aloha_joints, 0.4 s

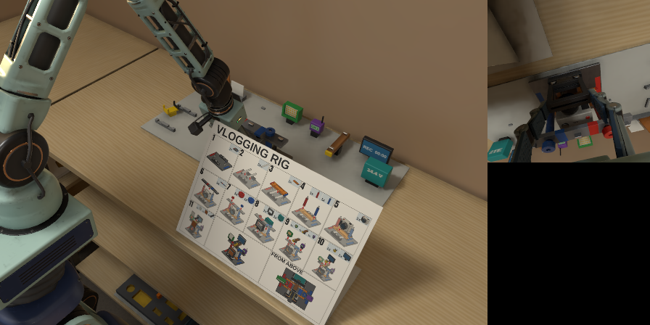R joints -2 34 -22 118 67 19 -77, 540 -117 115, 37 1 -93, -1 100 1, 81. Torso joints 420. Base. Camera -198 -658 912, 60 41 -69, 61 -79 5
[-0.035, 0.591, -0.382, 2.067, 1.173, 0.338, -1.348, 0.59, 0.420, 0.000, 0.000, 0.000]

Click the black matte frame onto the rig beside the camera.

[-0.063, 0.595, -0.402, 2.066, 1.150, 0.329, -1.317, 0.70, 0.420, 0.000, 0.000, 0.000]
